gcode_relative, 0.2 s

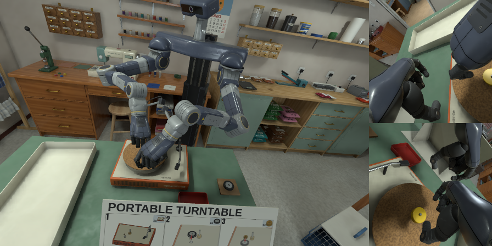R 543 -22 132, 0 0 -100, 76 66 0, 31, tips 16 15 108, 16 79 109, 6 43 74, -10 40 66, -22 39 60. L 629 60 153, 0 0 -100, -80 60 0, 38, tips 15 -10 114, 15 -83 115, 6 -44 75, -10 -40 66, -22 -39 60. Base. Camera 1001 256 634, -80 -21 -56, -35 93 14

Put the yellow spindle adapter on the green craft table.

T1 G91 G1 X-1.7 Y-0.7 Z-5.1 A0.0 B0.0 C0.0 S31.5
T2 G91 G1 X0.3 Y0.5 Z0.2 A0.0 B0.0 C0.0 S38.5
